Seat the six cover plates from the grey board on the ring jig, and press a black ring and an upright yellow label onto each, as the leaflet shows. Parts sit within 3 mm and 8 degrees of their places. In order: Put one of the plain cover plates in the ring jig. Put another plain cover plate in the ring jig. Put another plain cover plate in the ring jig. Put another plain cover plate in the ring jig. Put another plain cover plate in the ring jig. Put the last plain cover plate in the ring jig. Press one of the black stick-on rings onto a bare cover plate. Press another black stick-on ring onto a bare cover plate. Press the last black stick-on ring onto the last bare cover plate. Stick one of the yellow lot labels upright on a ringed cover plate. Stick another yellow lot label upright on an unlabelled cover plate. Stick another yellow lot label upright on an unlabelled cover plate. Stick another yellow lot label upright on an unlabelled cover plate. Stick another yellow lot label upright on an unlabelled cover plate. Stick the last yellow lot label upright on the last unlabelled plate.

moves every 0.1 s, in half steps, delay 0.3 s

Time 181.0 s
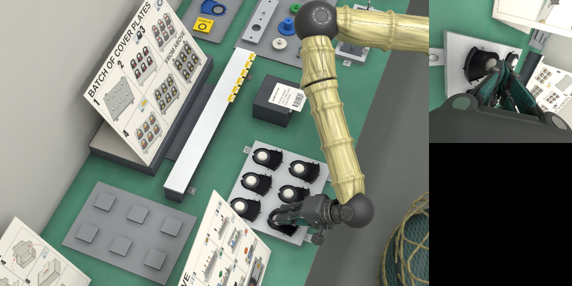C557 R527915456430564530441423526000e550828546

hold
hold
hold
hold
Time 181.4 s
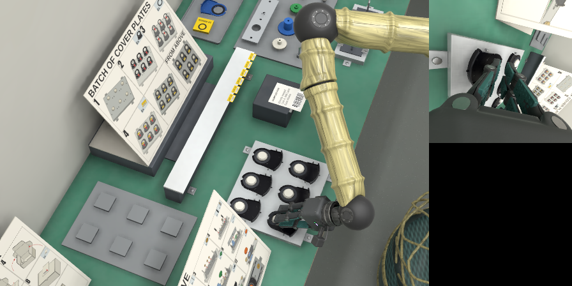C557 R528917456430564530441423526016e549829546

hold
R504502498494500487500
R504506498488500474500
R503510499486500470500
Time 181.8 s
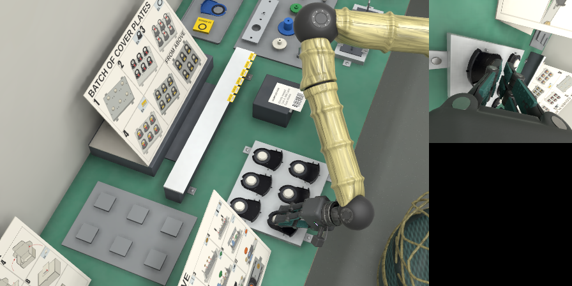C557 R528917456430564530441423526008e549829546

R503510499485500467500
R501510498485500467500
R500508500485500467500
R500508500485500467500
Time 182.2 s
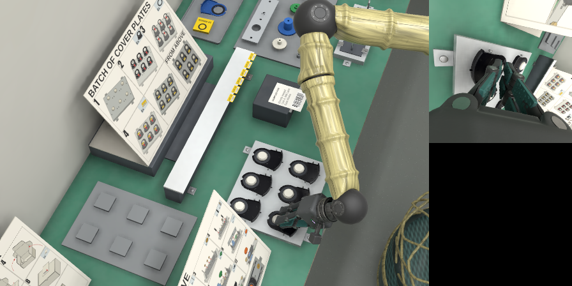C557 R528918455440576526430435530008e550831552

R500506500488500471500
R500504500492500483500
hold
R504502498
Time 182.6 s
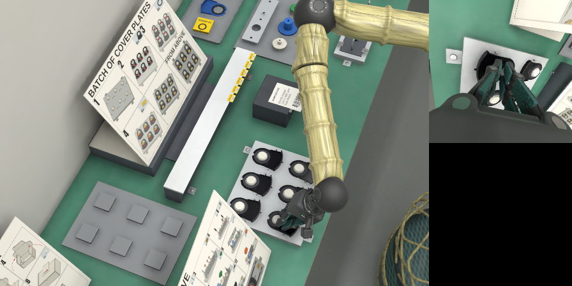C557 R528920455461591517417458537008e551836561

R505504496
R508500495e499508502
R507498497
R500496500
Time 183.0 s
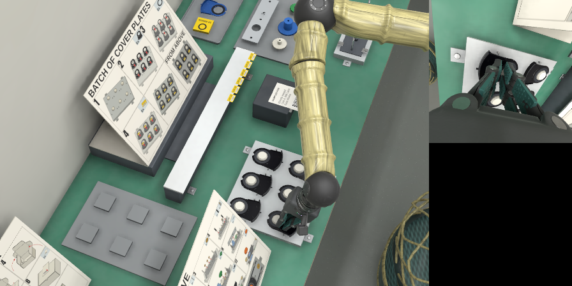C557 R529921455468594514414466538009e551838564

R493490503500500500513
R490488505
R490490505500500500525
R493494503
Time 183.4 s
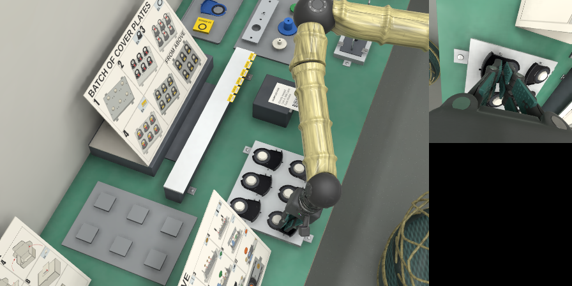C557 R529921455468594514414466538008e551839564

R497498501
hold
hold
hold
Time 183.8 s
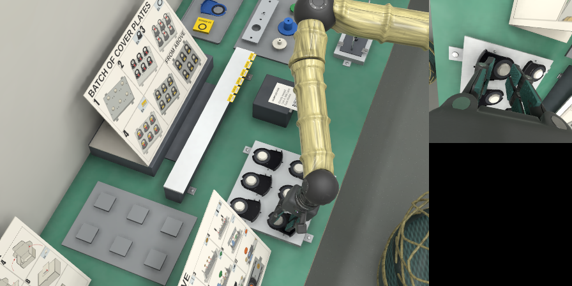C557 R528919456468594514414466538034e552838565

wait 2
R488500504
R477500509
R480502509
R493504503
R501512498
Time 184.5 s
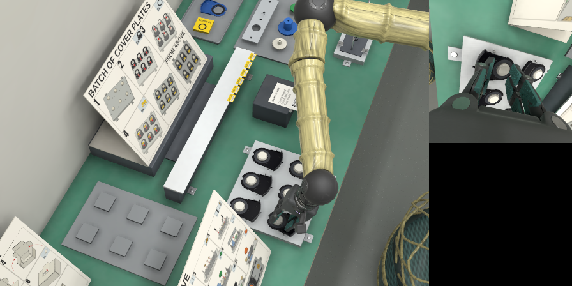C557 R527919456468594514414466538034e552838565

R504518498
R503516499
hold
R496514502
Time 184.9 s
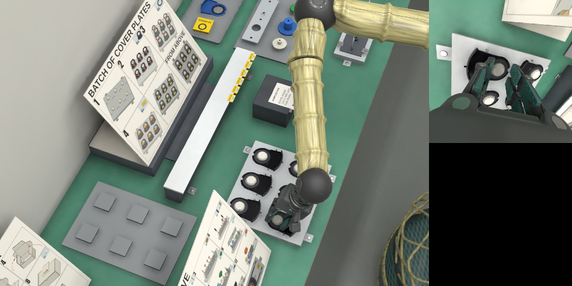C557 R524920457468594514414466538034e552838566

hold
hold
hold
R497492505
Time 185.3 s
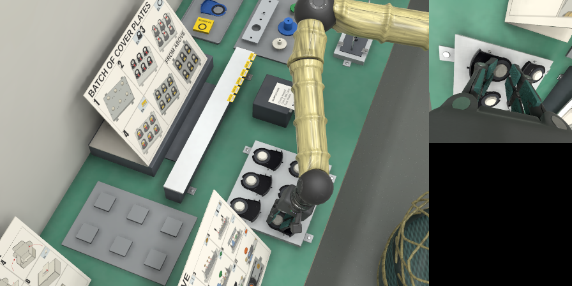C557 R525920457469594513414466538033e552838566

R495474516
R496464547505500508500e513474539
R499462580508500514500e522470566
R497466605511502516500e530468580
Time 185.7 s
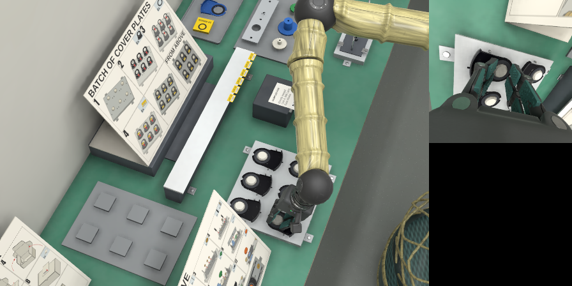C557 R525920457469594513414466538033e552838566

R495472616511504516490e536470589
R496476618511502516500
R497474621513502517489
R497474621513504517500e550476589
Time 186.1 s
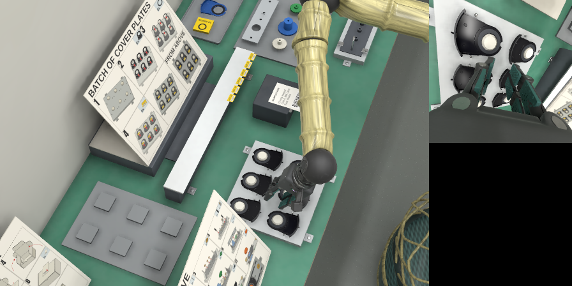C557 R524912473461590518417457537034e556832579

R496474618510504518496e556484590
R495476620510502518500e563486592
R497476621513502517500e565492588
R498480619513504517500
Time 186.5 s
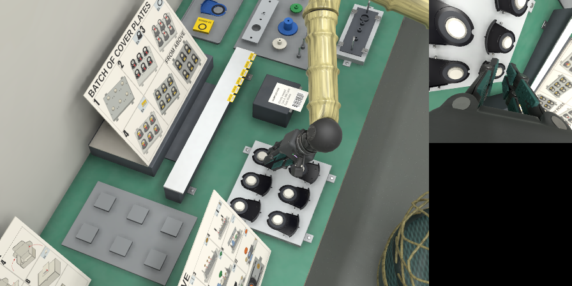C557 R523907499450583525424444534020e567826599

R495488620513504517500
R494492622513502517500
R497494621510502518500e585516582
R497494621510504518500e589524580
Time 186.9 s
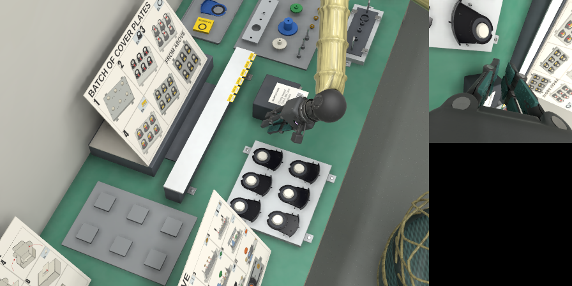C557 R522902525440573532433432531016e581824619

R498496622512504519500e592526575
R497494621512502519500e595528567
R498494619513502517500e597530564
R498496615511504516500e597532559
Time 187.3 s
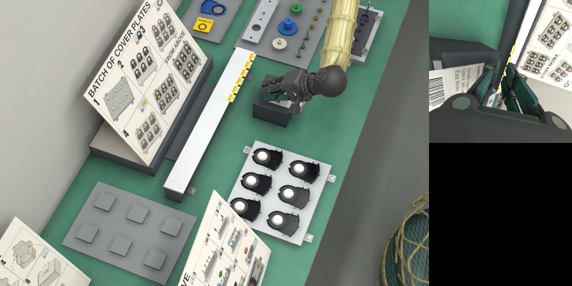C557 R521900552432562538444422526016e600827637

R497496605509504515500
R497496579509502513500
R499496549506500509500
R499498523
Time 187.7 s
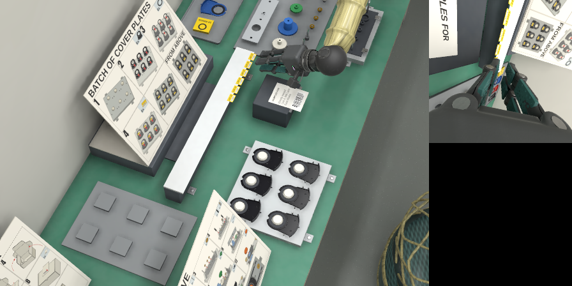C557 R521899578425549544455413520016e621833651

R501498510501502503500
hold
R501500498500500500500
hold
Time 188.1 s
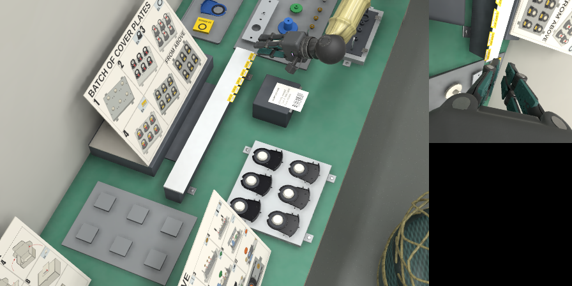C557 R521899591422542546461410517016e633837656

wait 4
R499498497
hold
hold
hold
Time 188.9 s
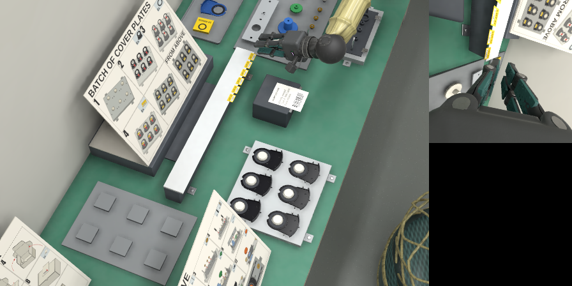C557 R521899591422542547461409517016e633837657

R503520495
R504540493
R500544496
R495540497
R487528501
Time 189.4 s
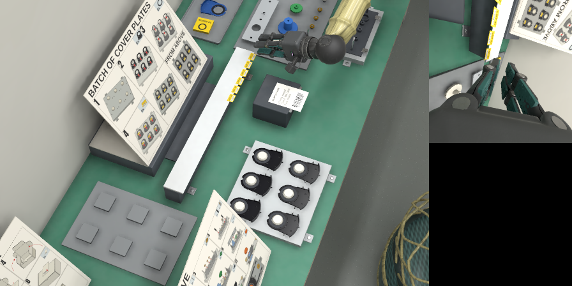C557 R521900591422542547461409517016e632837656

R482518505
R487504506
R496494502
hold
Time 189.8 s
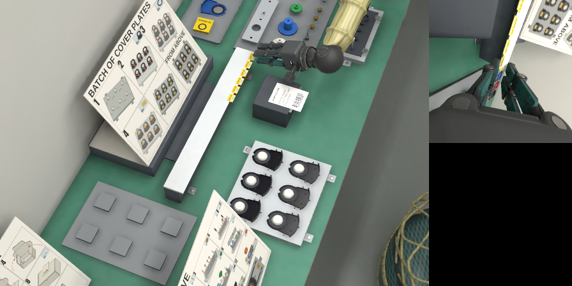C557 R520909590422542547461409517016e628838655

hold
R498500499500502500484
hold
R501498498
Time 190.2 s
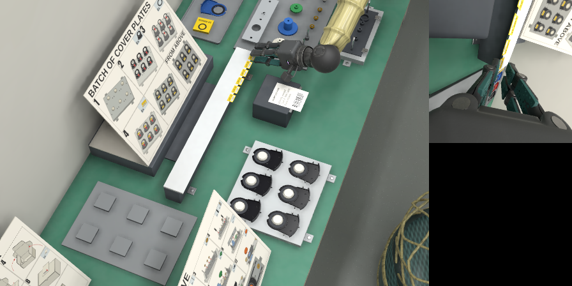C557 R518909591422542547461409517016e627838654

hold
hold
hold
R500488493501498498500
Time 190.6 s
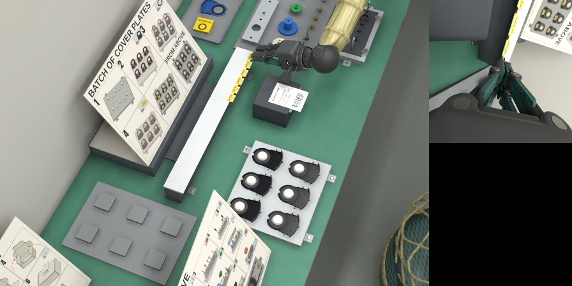C557 R518909591423542547461409517000e627838654

R502476482499498497500
R506474449495500490500
R507478417491500480500e440474467
R509480392490500475500e420466454
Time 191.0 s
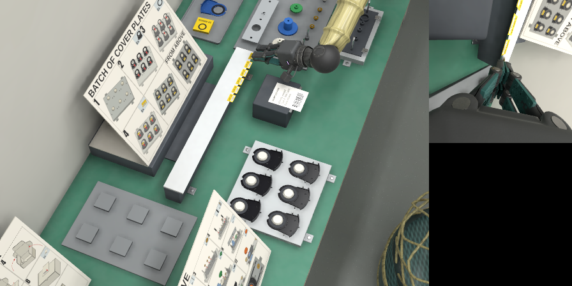C557 R518908591423542547461410517000e627838654

R512482380488500471500e410458443
R512482377486500470500e409456435
R512486377486500470500e412460433
R512496377488500471500e411468424
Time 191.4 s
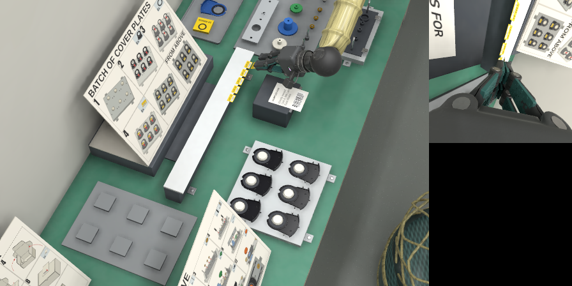C557 R519904575428554544450416522000e616832649

R513506378489500469500e413476421
R513514375487500468500e417484421
R513516375486500470500e421494419
R512520377485500472500e427500418
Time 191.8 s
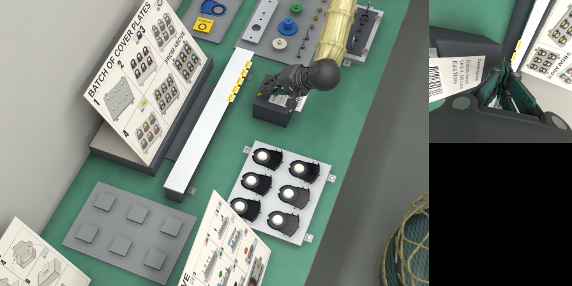C557 R522901549442572539434431529000e597824634

R513522378485500472500e432506417
R513522378486500470500e435516416
R513522378486498470500e439522414
R512520377487498473500e443524414
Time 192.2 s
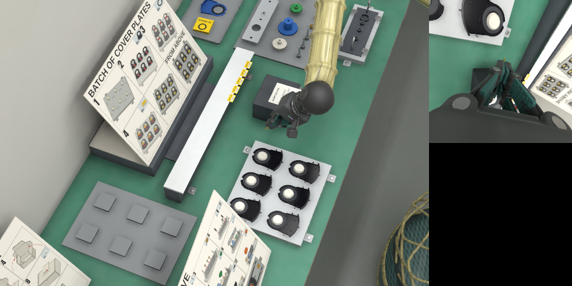C557 R525905523460586531420451535000e579822616

R512520377487500473500
R512522377485500472500
R512522380485500472500
R512520384487500473500e463542417
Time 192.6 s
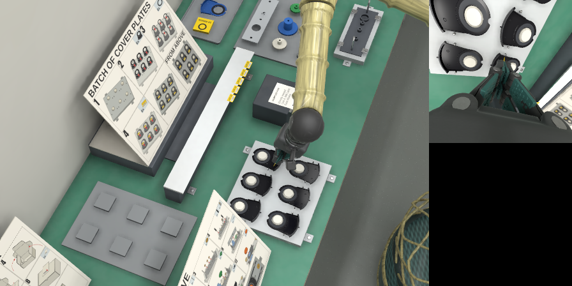C557 R528909496480595523412473538000e565825597

R510518395487500475500e468546423
R507514422490500482500e479534444
R505508451493500489500e487522464
R504504474
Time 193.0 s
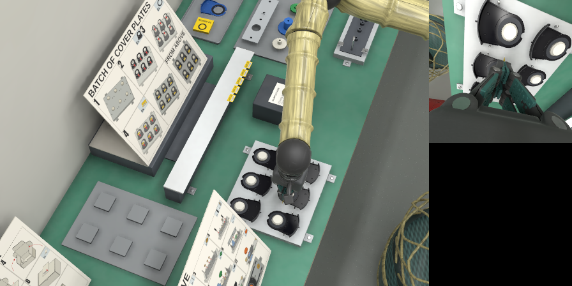C557 R530914470501599513408496540000e556832577

R502502489498500496500
R500502496
R498502499500500500500
hold
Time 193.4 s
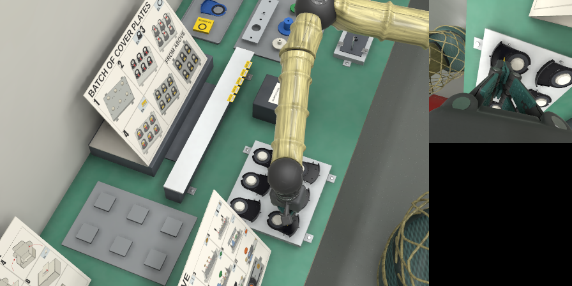C557 R532916458511599509409507540000e552838568

R500498500
hold
hold
hold
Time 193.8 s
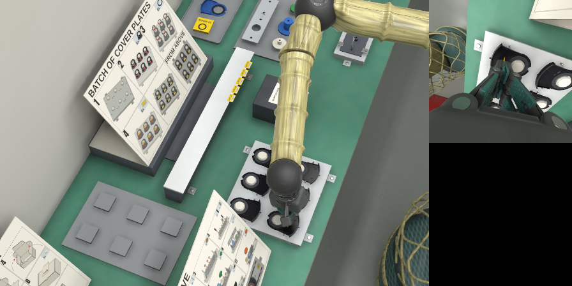C557 R531916457512599508409508540000e552838568

hold
hold
R500500500
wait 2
R500514500
R499526502
R500520500
R502512501
hold
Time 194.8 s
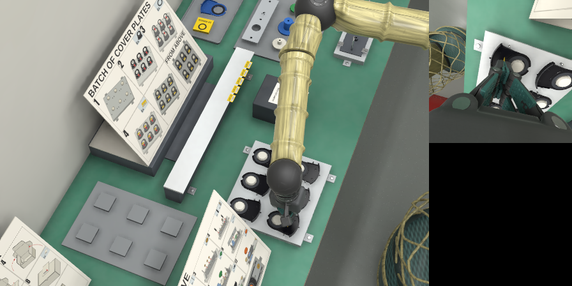C557 R531917457512599508409508540000e552839568

hold
R498500499500500500500
hold
hold
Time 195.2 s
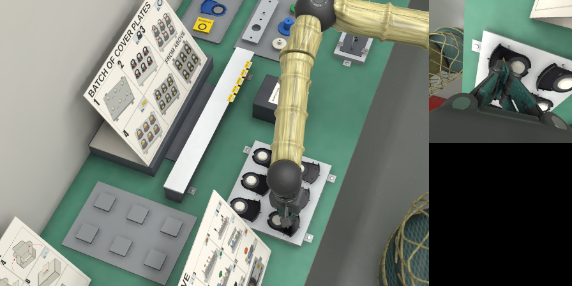C557 R531918457512599507409508540000e552839568

hold
R500502500500500500510
R500502500500500500503
hold
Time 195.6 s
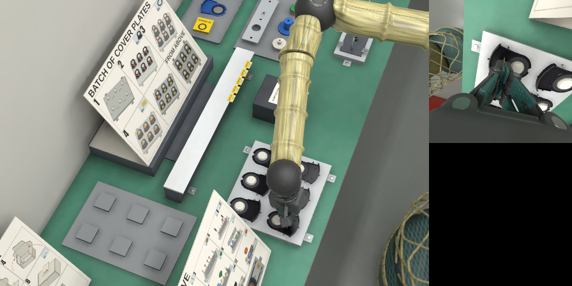C557 R531918457512599507409508540000e552839568

hold
hold
hold
hold
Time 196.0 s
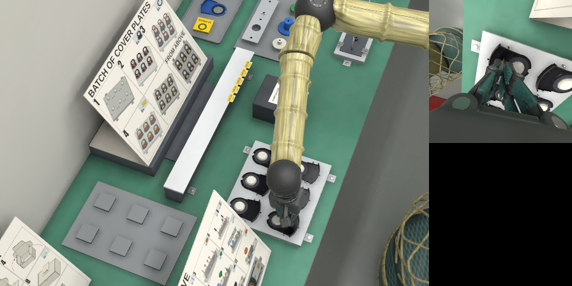C557 R531919457512599507409508540008e552839568

hold
R502500501503500499492
hold
R500500500500500500500
hold
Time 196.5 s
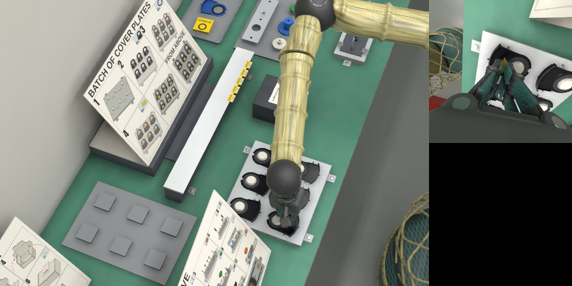C557 R531918457512599507409508540008e552839568

hold
hold
R501494498
R500490500
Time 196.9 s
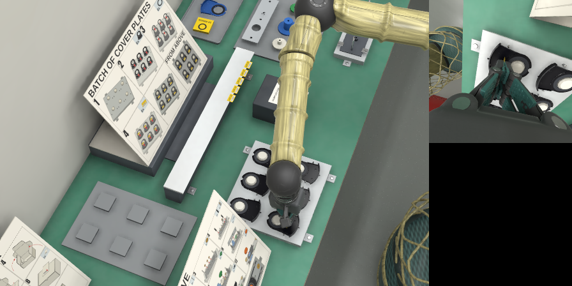C557 R531919458512599508409508540000e552839568

R500488500
R500492500
R501496498
hold
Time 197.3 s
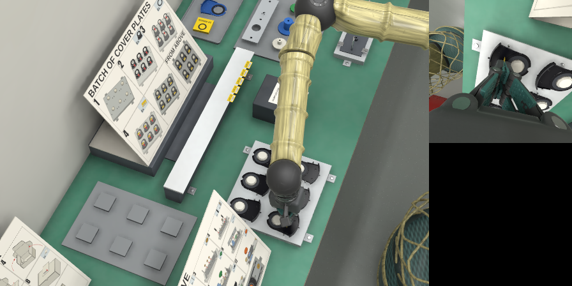C557 R531917458512599508409508540000e552838568

hold
R500500500
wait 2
R503512499
R503522499
R503518499
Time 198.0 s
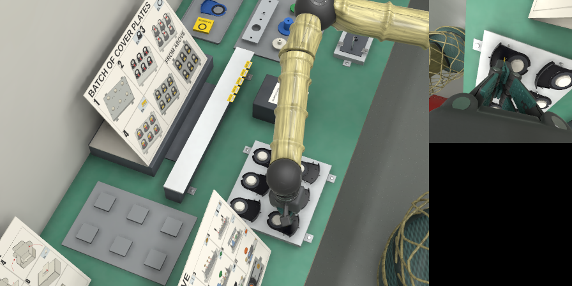C557 R531916457512599508409508540000e552838568

hold
hold
hold
R500500500
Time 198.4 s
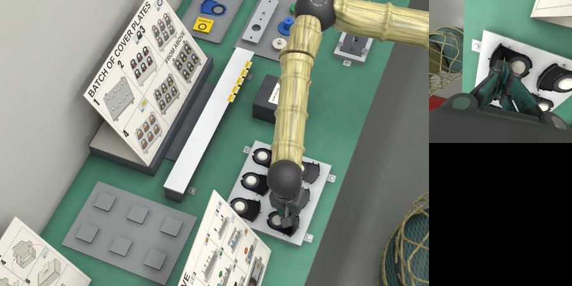C557 R532919457512599508409508540000e552839568

hold
hold
hold
R500500500500500500510
R500500500500500500503
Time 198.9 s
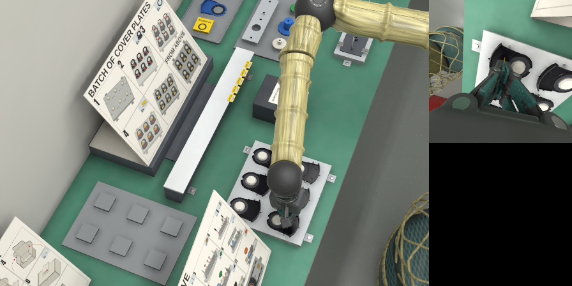C557 R531919457512599508409508540000e552839568

hold
hold
hold
hold
